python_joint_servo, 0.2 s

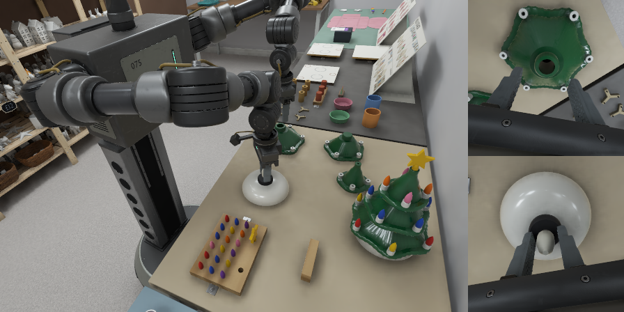R joints 99 -6 -110 93 -69 8 148, 457 32 889, -1 0 -100, -65 76 0, 31. L joints 112 45 -117 134 -72 4 -139, 398 291 946, 0 0 -100, -70 71 0, 63. Torso joints 720. Base. Camera 723 -514 1460, -44 64 -63, 86 51 -8
right.servo_j([1.727, -0.108, -1.915, 1.621, -1.202, 0.142, 2.585])
right.gripper.move(0.031)
left.servo_j([1.963, 0.786, -2.034, 2.340, -1.254, 0.076, -2.430])
left.gripper.move(0.063)
torso.move(0.720)
base.move(0.000, 0.000, 0.000)

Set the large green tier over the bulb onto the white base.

right.servo_j([1.757, -0.099, -1.892, 1.637, -1.220, 0.167, 2.585])
left.servo_j([1.931, 0.784, -2.041, 2.332, -1.247, 0.042, -2.437])
